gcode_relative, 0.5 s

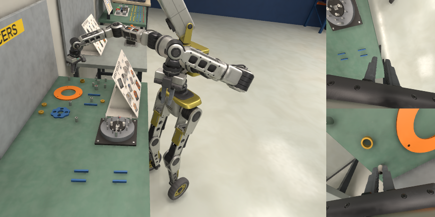R 441 -604 89, 10 -17 -98, 86 51 0, 11. L 422 316 353, 5 3 -100, -47 88 0, 18. Base. Camera 958 834 824, -59 -58 -56, -75 65 12

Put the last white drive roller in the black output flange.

T1 G91 G1 X38.7 Y50.2 Z103.8 A0.1 B0.0 C3.5 S0.4
